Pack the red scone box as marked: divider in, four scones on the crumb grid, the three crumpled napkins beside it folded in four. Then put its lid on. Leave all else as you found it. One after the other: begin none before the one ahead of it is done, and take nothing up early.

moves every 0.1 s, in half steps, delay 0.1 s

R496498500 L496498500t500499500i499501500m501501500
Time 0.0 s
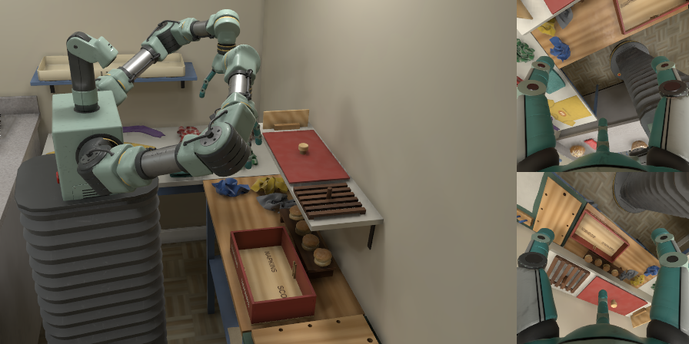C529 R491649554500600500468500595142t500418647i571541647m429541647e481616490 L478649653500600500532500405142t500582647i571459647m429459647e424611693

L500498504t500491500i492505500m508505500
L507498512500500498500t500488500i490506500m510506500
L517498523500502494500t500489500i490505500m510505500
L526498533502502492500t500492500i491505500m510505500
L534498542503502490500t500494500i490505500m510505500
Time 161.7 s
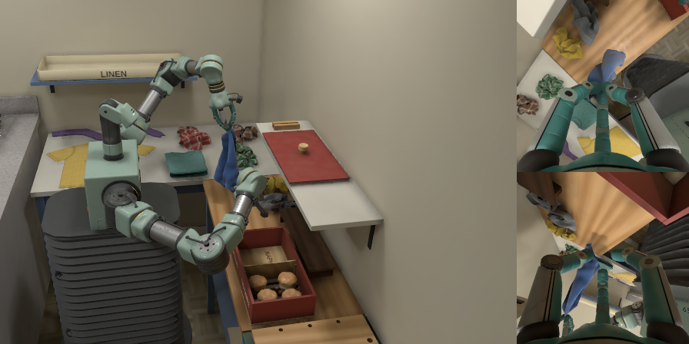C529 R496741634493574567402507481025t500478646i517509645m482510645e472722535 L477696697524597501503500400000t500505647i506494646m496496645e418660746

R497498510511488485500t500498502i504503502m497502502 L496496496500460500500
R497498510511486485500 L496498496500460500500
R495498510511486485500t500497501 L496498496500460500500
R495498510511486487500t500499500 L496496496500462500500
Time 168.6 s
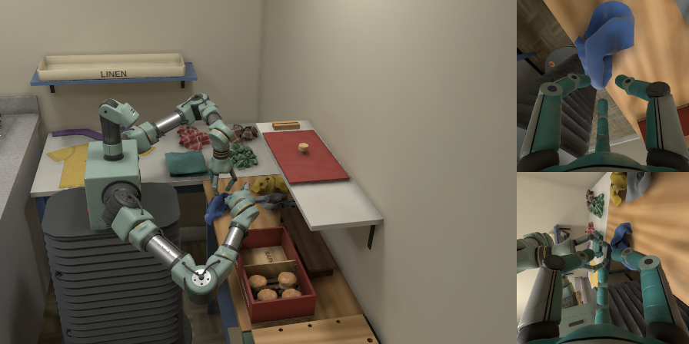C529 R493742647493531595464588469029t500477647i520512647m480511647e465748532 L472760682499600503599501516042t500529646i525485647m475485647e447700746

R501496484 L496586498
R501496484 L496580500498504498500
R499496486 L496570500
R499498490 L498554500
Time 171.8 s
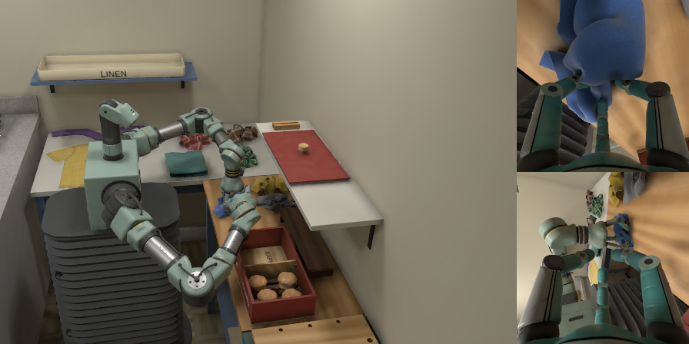C529 R493742642493531595465588469029t500477647i520512647m480511647e463747530 L484782689500600500599500512041t500529646i524486646m475485647e448712749

Li505501501
L502502506
Li505500502
hold
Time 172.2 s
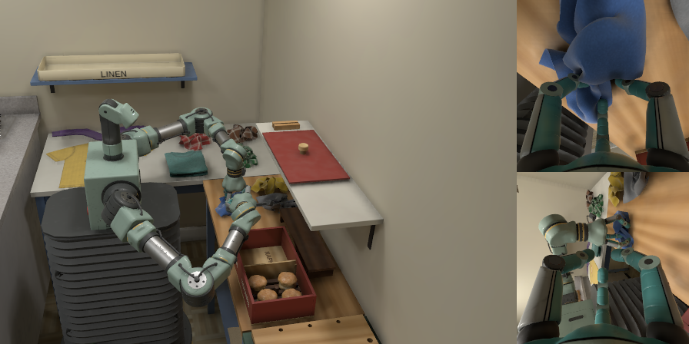C529 R493742642493531595465588469029t500477647i520512647m480511647e463747530 L485782690500600500599500512042t500529646i525487646m475485647e448712749

hold
L496496500
L496490498i505499502
L494478494
L491466490
L489458489i499499499
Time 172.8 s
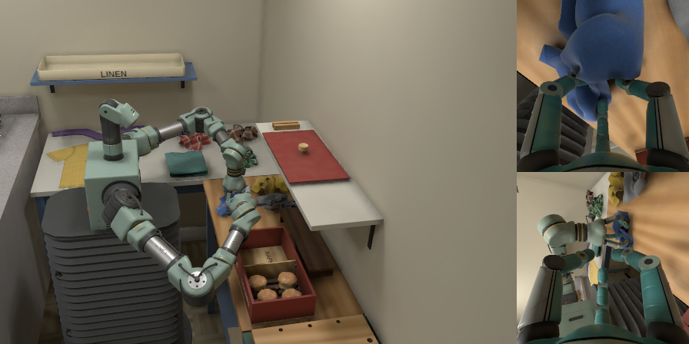C529 R494742642493531595464588469029t500477647i520512647m480511647e463747530 L485780690500600500599500512044t500529646i529486648m475485647e448711749

L489456489i497500498
L491464490i496500498
R498498502 L494474494
hold
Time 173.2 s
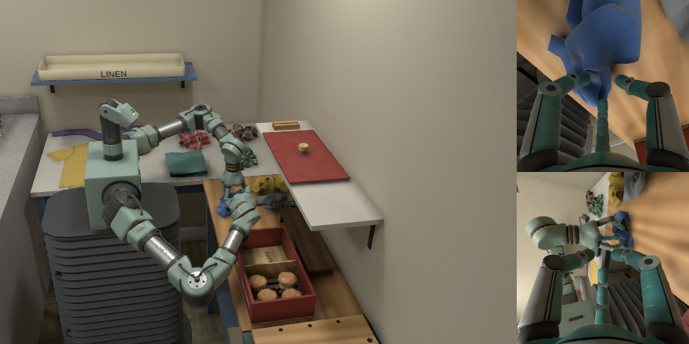C529 R493742642493531595465588469029t500477647i520512647m480511647e463747530 L484773688500600500599500512043t500529646i526486647m475485647e447707748

L496494500i499500500
hold
hold
L494496498500498500500
L488498495500494500500
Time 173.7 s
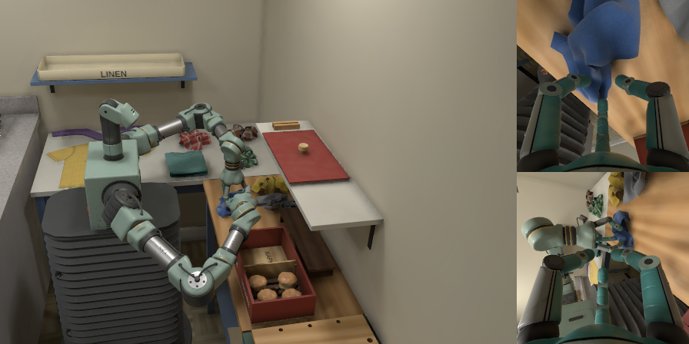C529 R493742642493531595464588469029t500477647i520512647m480511647e463747530 L484773688500600500599500513042t500529646i525486646m475485647e447707748

L481498489500490500500
L475500483500486500500
L471502480500480500500
L467506478500476500500
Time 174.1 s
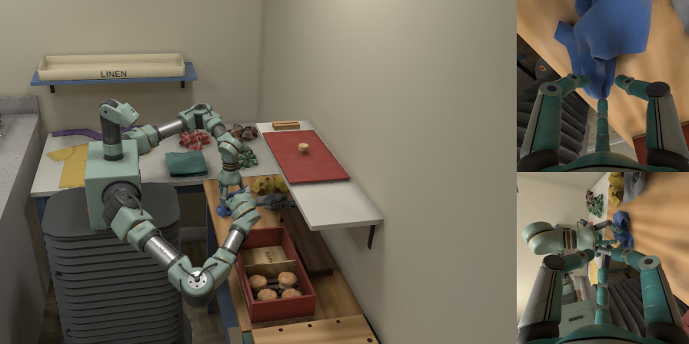C529 R493742642493531595465588469029t500477647i520512647m480511647e463747530 L481773686500600500598500518042t500529646i525486646m475485647e448707748

L471510482500472500500
L477514485500474500500
L486522493500480500500
L490530497500488500500
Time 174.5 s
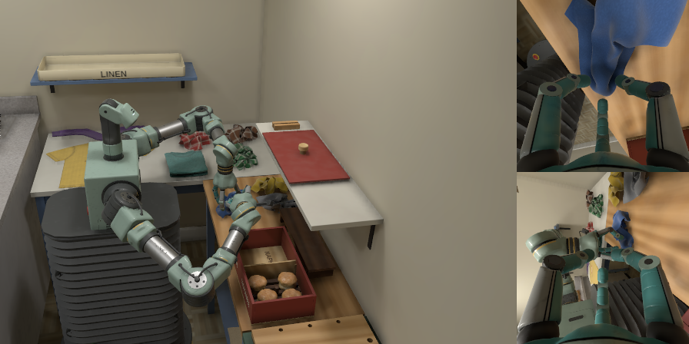C529 R493742642493531595465588469029t500477647i520512647m480511647e463747530 L476775682500600500594500534042t500529646i525486646m475485647e449709747

L494534498
L498532500
L498526500
L498518502
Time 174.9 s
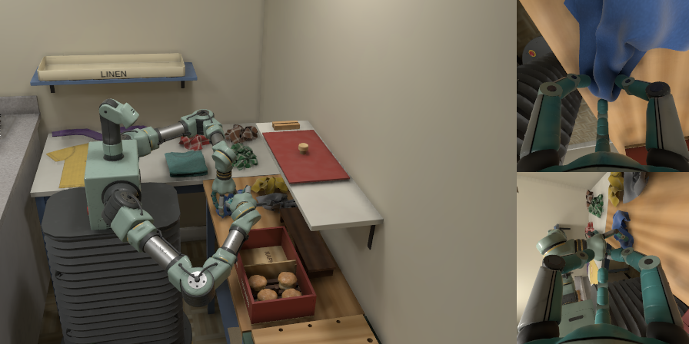C529 R493742642493531595464588469029t500477647i520512647m480511647e463747530 L476781682500600500593500537042t500529646i525486646m475485647e450714747

hold
L496502500500498500500
L498502502
L498502502
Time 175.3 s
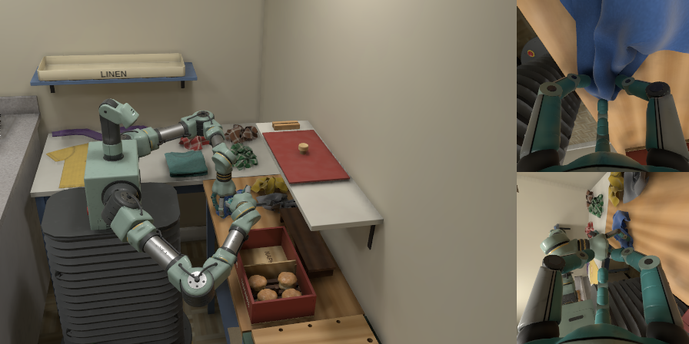C529 R493742642493531595465588469029t500477647i520512647m480511647e463747530 L476782682500600500593500538042t500529646i525486646m476486646e450715747

L498502502500500500500
Lt500496500i497502500m503502500
Li496502500
Lt500495500m503502500
Lt500495500i496502500m503502500
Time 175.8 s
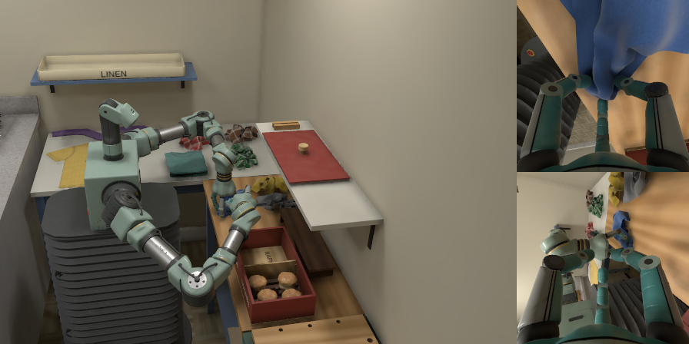C529 R493742642493531595465588469029t500477647i520512647m480511647e463747530 L476782682500600500593500538037t500527646i523487646m477486646e450715747

hold
Lt500496500i497502500m503502500
Lt500496500i497502500
Lt500496500i497502500m503502500
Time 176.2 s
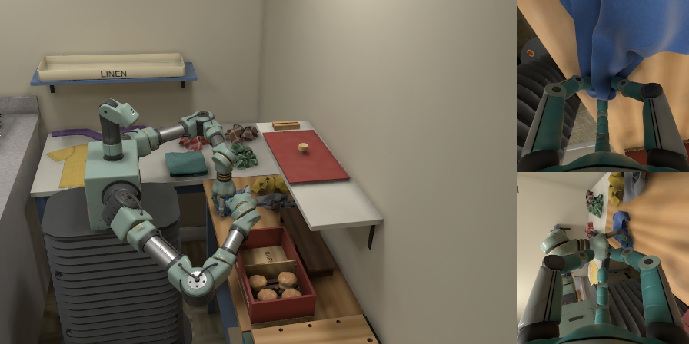C529 R493742642493531595464588469029t500477647i520512647m480511647e463747530 L476782682500600500593500538029t500522646i520488646m480488646e450715747

Lt500496501i497502501m503502501
Lt500496501i497502501
Lt500495500i496502500m503502500
Lt500494500i495503500m504503500
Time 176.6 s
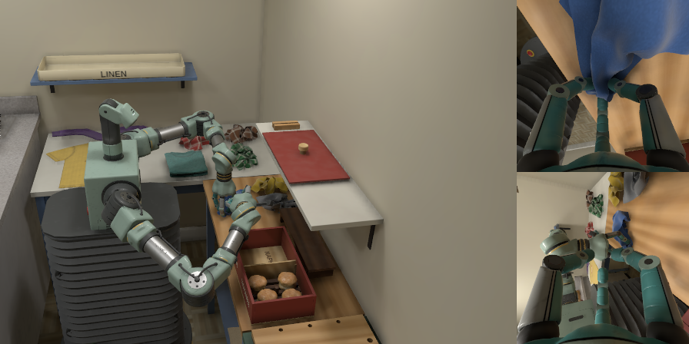C529 R493742642493531595465588469029t500477647i520512647m480511647e463747530 L476782682500600500593500538020t500516647i516491647m484490647e450715747

Lt500494500i495503500m504503500
Lt500494500
Lt500499499i495503500m505503500
Li494504499m505504499
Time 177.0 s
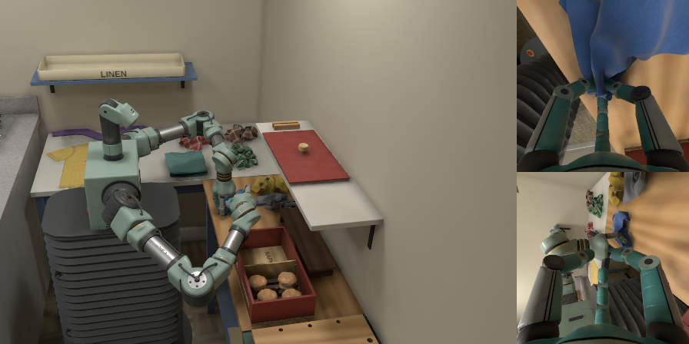C529 R493742642493531595465588469029t500477647i520512647m480511647e463747530 L476782682500600500593500538013t500512648i513492647m486491647e450715747

Li494504499m505504499
Li498501499m506504499
hold
Li497502499m502501499
Lt500489495i485509492m513508492
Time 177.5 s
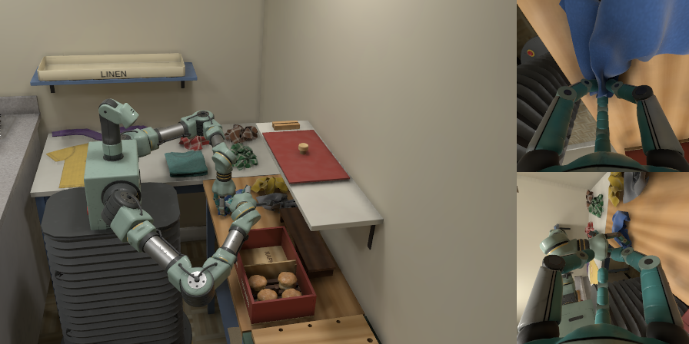C529 R493742642493531595465588469029t500477647i520512647m480511647e463747530 L476782682500600500593500538010t500514647i511494648m490493648e450715747

Lt500480489i474515482m523514483
Lt500474484i467519473m531518474
Lt500477485
Lm529517475
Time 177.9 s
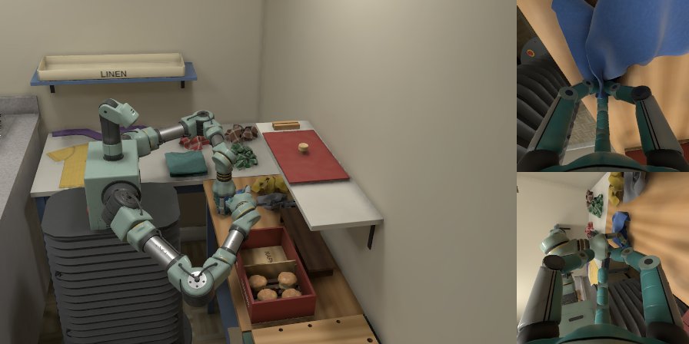C529 R493742642493531595465588469029t500477647i520512647m480511647e463747530 L476782682500600500593500538003t500509645i508496646m491495646e450715747

Lt500478486i470517474
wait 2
L498494504
L498484508500500498500
L501466512
L503450514502500496500
